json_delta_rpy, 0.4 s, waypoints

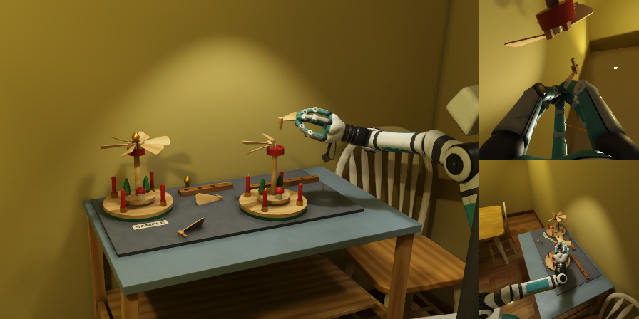R 687 362 309, 23 94 24, -33 -16 93, 6, tips 0 -6 145, 13 -4 146, 7 11 146, -7 12 147, -12 -2 147. Base. Camera -983 921 772, 92 -20 -33, -20 -98 2

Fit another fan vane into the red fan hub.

{"arm": {"position": {"x": 0.0, "y": -0.4, "z": 0.2}, "rotation": {"roll": 0.2, "pitch": -0.1, "yaw": -0.3}, "grip": 0.00, "thumb": {"thumb_x": 0.0, "thumb_y": 2.2, "thumb_z": -1.2}, "index": {"index_x": -3.3, "index_y": 1.9, "index_z": -2.2}, "middle": {"middle_x": -1.4, "middle_y": -3.3, "middle_z": -1.7}, "ring": {"ring_x": 2.3, "ring_y": -5.6, "ring_z": -2.7}, "little": {"little_x": 4.5, "little_y": 3.1, "little_z": -2.7}}, "base": {"forward": 15.4, "left": -4.1, "turn_left": 0.0}}
